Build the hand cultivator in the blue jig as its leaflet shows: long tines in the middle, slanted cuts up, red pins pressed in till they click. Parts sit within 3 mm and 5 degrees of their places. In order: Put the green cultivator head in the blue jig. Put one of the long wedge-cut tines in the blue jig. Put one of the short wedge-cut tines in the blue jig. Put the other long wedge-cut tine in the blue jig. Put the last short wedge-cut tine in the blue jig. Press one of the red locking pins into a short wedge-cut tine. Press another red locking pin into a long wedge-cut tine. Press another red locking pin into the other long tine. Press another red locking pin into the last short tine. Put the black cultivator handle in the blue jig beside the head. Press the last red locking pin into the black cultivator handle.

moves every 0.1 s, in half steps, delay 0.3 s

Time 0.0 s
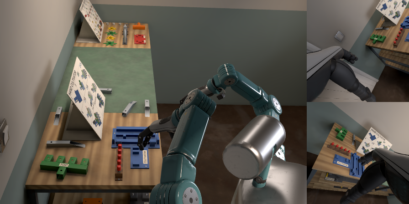C530 R554710587500600500407500538096t515488623i521606624m504606625e631706596 L515680484500600500593500462096t515512623i521394624m504394625e521659409

hold
B501498500
B503494499
B507487499
B511480498
B514473498
B517468497
B520462496
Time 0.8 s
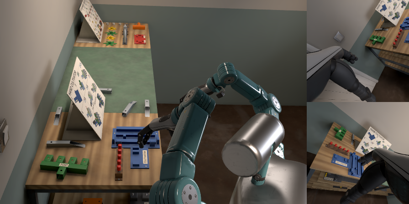C530 R554710593500600500407500538096t515488623i521606624m504606625e631706602 L515680490500600500593500462096t515512623i521394624m504394625e520659415

B523457496
B525453496
B527449495
B529445495
B530442495
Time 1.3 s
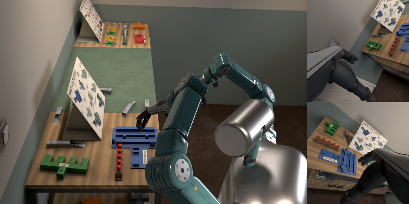C530 R553710618500600500408500539096t515488623i521606624m504606625e630706626 L513680516500600500592500461096t515512623i521394624m504394625e517659440

B532439494
B533438494
B533437494
B533437494
B533437494
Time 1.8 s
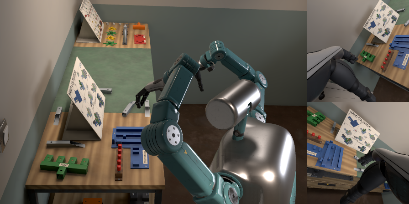C530 R553710655500600500409500541096t515488623i521606624m504606625e630706662 L511680554500600500591500459096t515512623i521394624m504394625e513659479

B532439495
B531441495
B530443495
B529446495
B527449495
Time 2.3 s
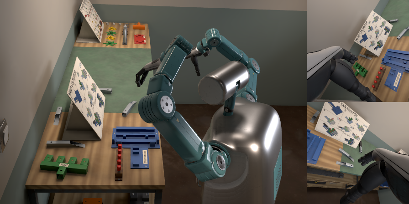C530 R554710695500600500410500543096t515488623i521606624m504606625e631706700 L509680595500600500590500457096t515512623i521394624m504394625e510659519

B524454495
B521459496
B519465497
B516470498
B513476498
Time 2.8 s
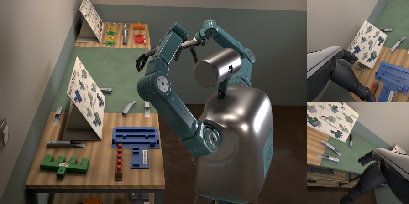C530 R555710726500600500411500545096t515488623i521606624m504606625e633706729 L509680627500600500589500455096t515512623i521394624m504394625e509659551

B509482498
B506489499
hold
hold
hold
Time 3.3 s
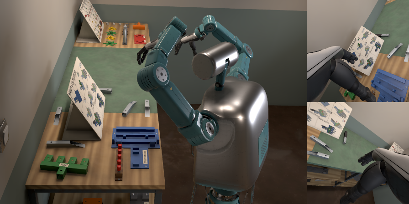C530 R556710740500600500411500545096t515488623i521606624m504606625e633706743 L509680641500600500589500455096t515512623i521394624m504394625e508659565

hold
hold
hold
hold
hold
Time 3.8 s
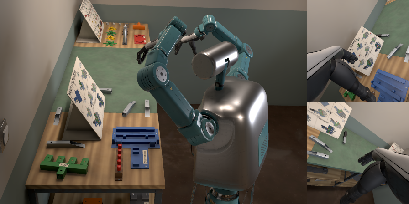C530 R556710740500600500411500545096t515488623i521606624m504606625e633706743 L508680641500600500589500455096t515512623i521394624m504394625e508659565

Li499500500m500505500
Li497500500m500529496
Li496500500m501554477
Li495500500m502554460
Lm502533455
Lm501512470
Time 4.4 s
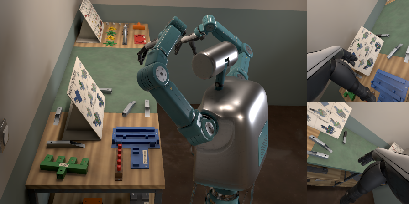C530 R556710740500600500411500545096t515488623i521606624m504606625e633706743 L508680641500600500589500455088t515512623i519394624m505423620e508659565

hold
Lm500500496
hold
Lm500500499
hold
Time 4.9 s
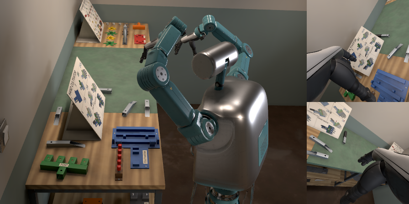C530 R556710740500600500411500545096t515488623i521606624m504606625e633706743 L508680641500600500589500455072t515512623i515395624m506457574e508659565

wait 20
L486514490500504500500t500498501i500508502
L470530479500508500500t500493502i500513502
L450546464500512500500t500488501i500516501
L438556453500516500500t500488501i500512500
L430566448500518500500t500490500i500510500
L425570445500520500500i500505500
L423572446500520500500t500496498i500505500e475572420
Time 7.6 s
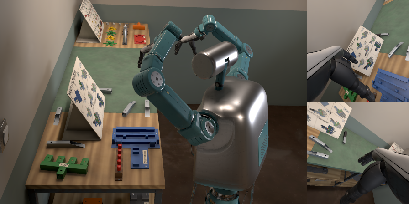C530 R556710740500600500411500545096t515488623i521606624m504606625e633706743 L501687636500600500586500449057t515505625i515410626m506457574e500667555

L423570446500520500500t500492499i500504500
L425570445500520500500t500497500i500501500
L425572445500520500500t500491500i500511499m500500499
L425572445500520500500t500499500i500502500m500500501
L425570445500520500500t500496500m500500501
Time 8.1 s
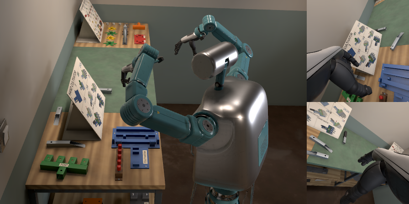C530 R556710740500600500411500545096t515488623i521606624m504606625e633706743 L481706622500600500575500434040t515492624i515419626m506457574e493687535

L424570443498520501500t500498500m500500501
L422570444498520501500i500498500e513542464
L423570446500520500500e514536468
L425572445501520502500
L425572445501520502500
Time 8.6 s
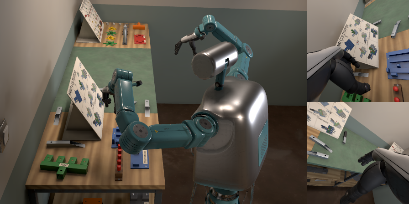C530 R556710740500600500411500545096t515488623i521606624m504606625e633706743 L460725607500600500561500421033t515487624i515421626m506457575e495702522

L425570445501520502500
L425570445500520500500
L425572445498520501500
L425572445499520503500
L425572447501518502500
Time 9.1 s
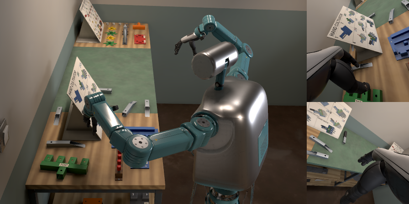C530 R556710740500600500411500545096t515488623i521606624m504606625e633706743 L440744593500600500546500411033t515487624i515420625m506457575e496711519

L437574456501516502500
L450574464499514503500e475522540
L469562477
L486546490498504501500
L497526497
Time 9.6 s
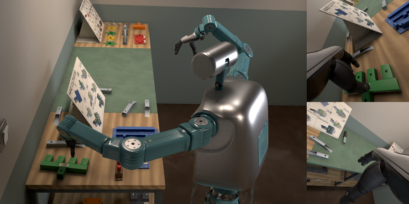C530 R555710740500600500411500545096t515488623i521606624m504606625e633706743 L422763580501600501531501405033t515487624i515420625m506457575e490718528

hold
hold
L500500500
L500502500
L500514500
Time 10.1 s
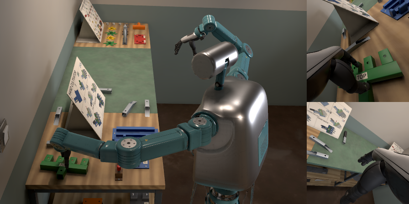C530 R556710740500600500411500545096t515488623i521606624m504606625e633706743 L419771578500600500528500404033t515487624i515420625m506457575e489720531

L500524500
L500530500
L501530502
L501528502
L501526502
